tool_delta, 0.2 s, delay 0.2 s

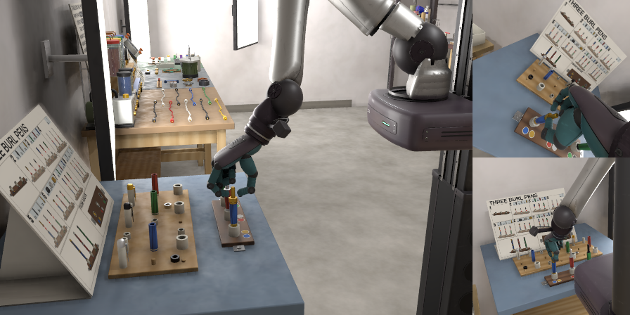R -15 417 965, 0 100 0, -99 0 -14, 8, tips 19 29 106, 18 60 107, 7 45 64, -10 42 60, -22 40 54. Base. Camera 514, 0 32 95, 100 1 0

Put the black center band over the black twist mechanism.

R500499483500500500508t498496501i499509501m500499509r500500503l501498504 B500500500
